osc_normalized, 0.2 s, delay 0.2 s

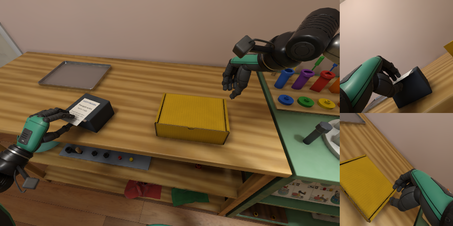R 495 -104 1042, -2 9 -100, 94 34 1, 22, tips 15 28 124, 21 65 125, 4 65 125, -13 67 122, -27 69 109. L 392 403 939, 84 -21 -51, -49 12 -86, 12, tips 15 -32 124, 21 -60 125, 4 -58 125, -12 -55 122, -27 -61 109. Base. Head 9 43. Camera 118 13 1337, 66 11 -74, 15 -99 -1

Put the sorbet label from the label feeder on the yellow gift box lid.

[0.000, 0.000, 0.000, 0.000, 0.000, 0.000, 0.54, 0.000, 0.000, 0.000, 0.000, 0.000, 0.000, 0.000, 0.000, 0.000, 0.000, 0.000, 0.000, 0.000, 0.000, 0.000, 0.003, 0.000, -0.003, 0.000, 0.000, 0.000, 1.00, 0.001, -0.014, 0.000, 0.000, 0.018, 0.001, 0.000, 0.008, 0.000, 0.000, 0.000, 0.000, 0.000, 0.015, 0.000, 0.000, 0.000, 0.000, 0.000, 0.000]
